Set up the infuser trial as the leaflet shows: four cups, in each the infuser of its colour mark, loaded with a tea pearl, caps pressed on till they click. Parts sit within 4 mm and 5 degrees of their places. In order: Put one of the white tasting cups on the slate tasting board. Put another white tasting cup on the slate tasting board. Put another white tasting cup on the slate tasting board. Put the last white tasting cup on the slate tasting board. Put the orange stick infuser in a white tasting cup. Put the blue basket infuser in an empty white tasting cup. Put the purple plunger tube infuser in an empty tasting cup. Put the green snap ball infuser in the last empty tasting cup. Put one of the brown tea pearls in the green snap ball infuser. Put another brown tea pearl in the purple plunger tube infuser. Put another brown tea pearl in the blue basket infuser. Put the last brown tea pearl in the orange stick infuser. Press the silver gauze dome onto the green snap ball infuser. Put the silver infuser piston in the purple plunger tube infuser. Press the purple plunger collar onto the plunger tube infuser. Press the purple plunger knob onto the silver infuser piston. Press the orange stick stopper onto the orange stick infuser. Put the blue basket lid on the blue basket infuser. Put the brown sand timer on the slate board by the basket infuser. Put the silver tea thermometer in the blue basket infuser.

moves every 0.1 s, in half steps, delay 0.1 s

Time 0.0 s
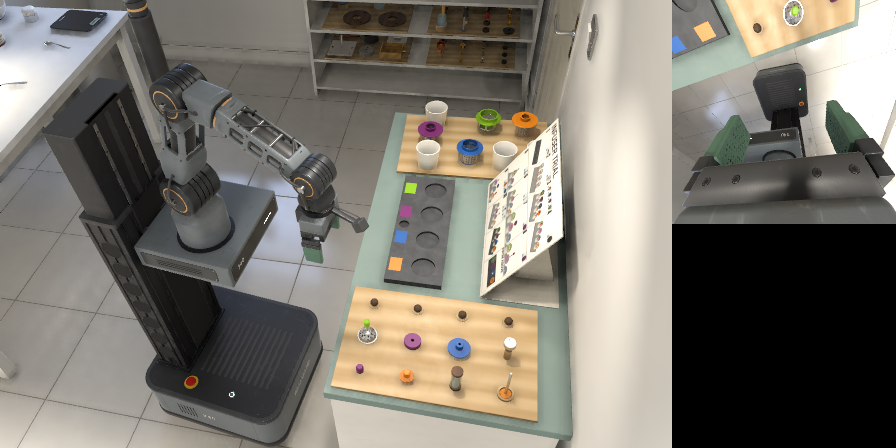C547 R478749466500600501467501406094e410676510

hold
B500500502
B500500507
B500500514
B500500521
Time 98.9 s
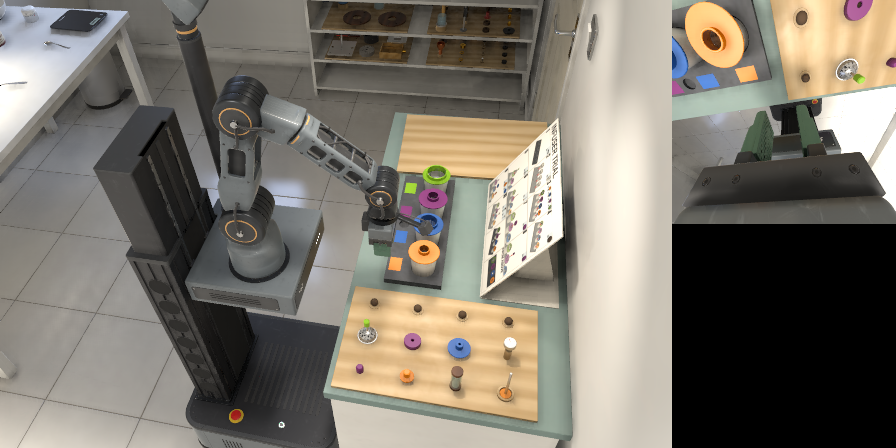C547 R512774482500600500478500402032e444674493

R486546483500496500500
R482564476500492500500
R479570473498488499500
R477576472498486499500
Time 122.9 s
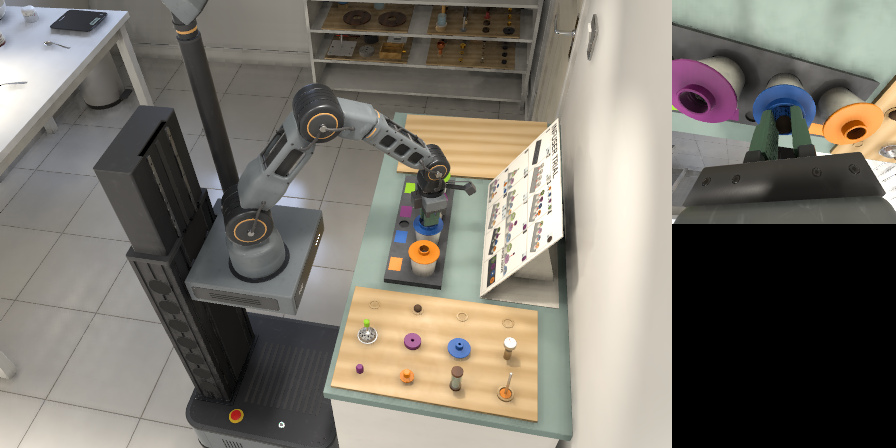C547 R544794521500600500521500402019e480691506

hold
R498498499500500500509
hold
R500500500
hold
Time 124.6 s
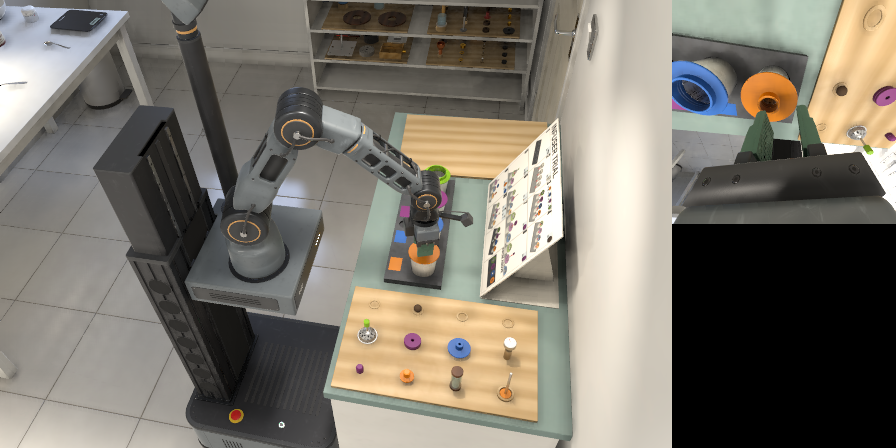C547 R536789490500600501509501400032e472684494

R480522409498514499500
R480534414500512500500
R484548429500510500500
R488560449498510499500
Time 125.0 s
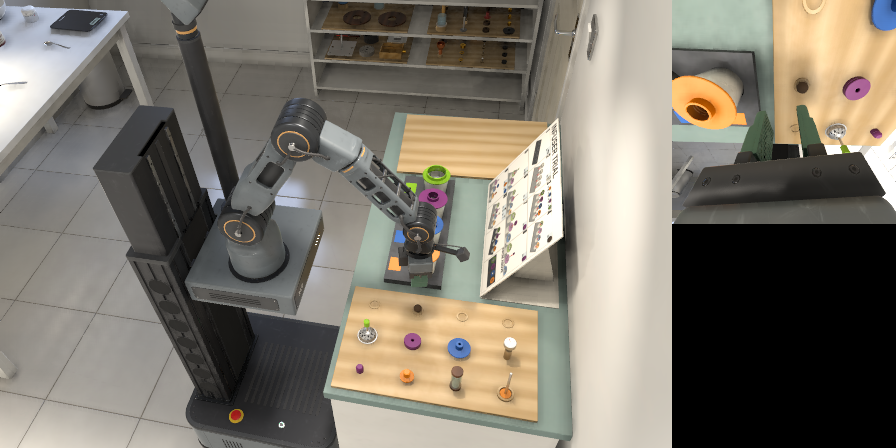C547 R532793473500600500500500400032e472685486

R492562470
R496556485
R498538495
R500518500500500500500
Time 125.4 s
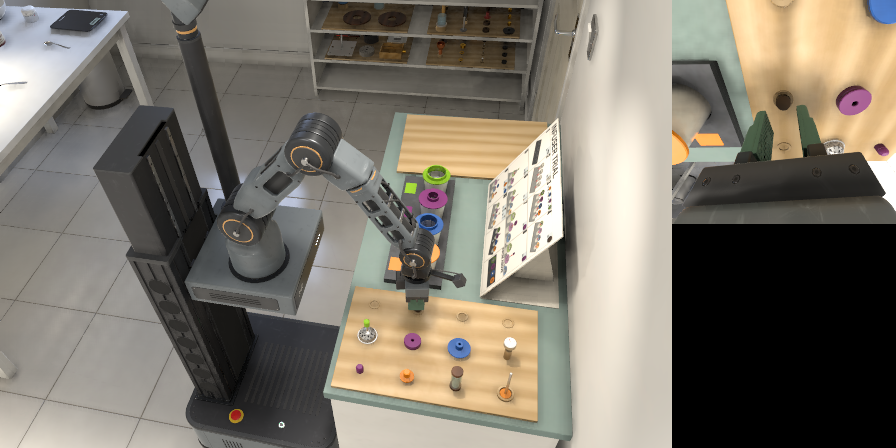C547 R530807465500600500495500400032e479690481

hold
hold
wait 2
R507506499
R513514500
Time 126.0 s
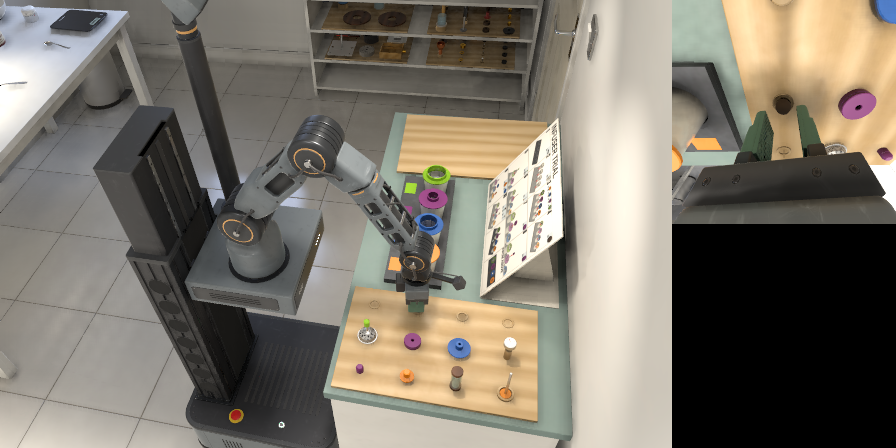C547 R530808465500600500495500400032e481691480

R511520500
R504518500
R500518500
R500516500
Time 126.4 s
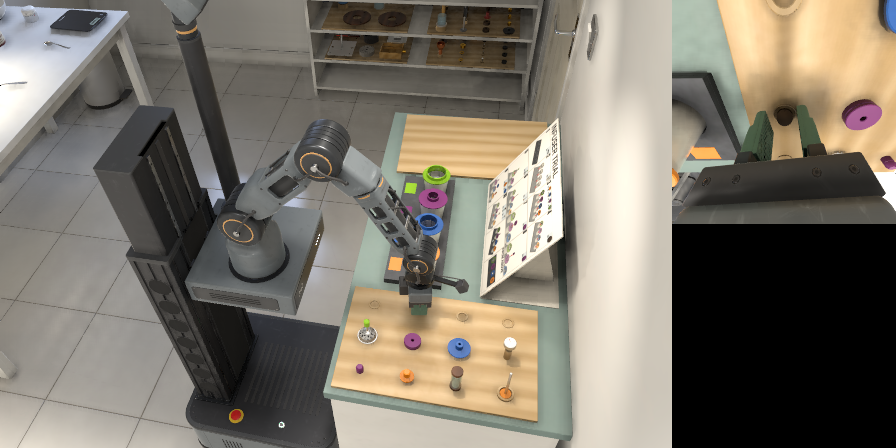C547 R532812465500600500495500400032e484694479

R500510500
hold
R500500500
R500500500500500500485
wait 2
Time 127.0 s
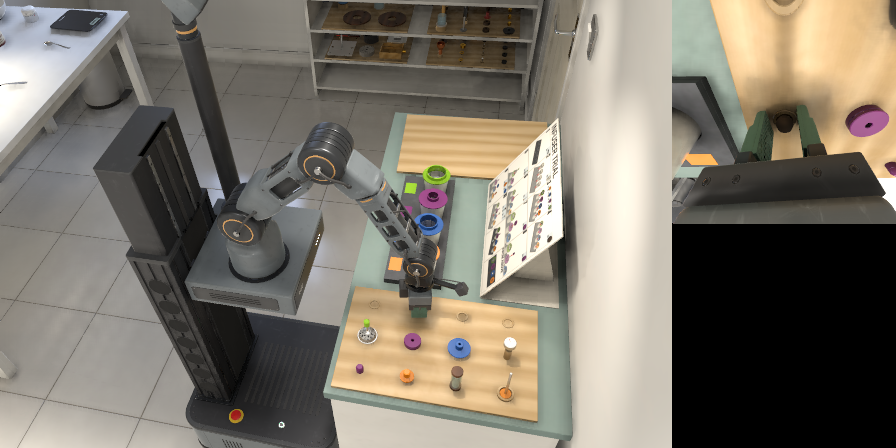C547 R532814465500600500495500400032e485695479

hold
hold
hold
hold
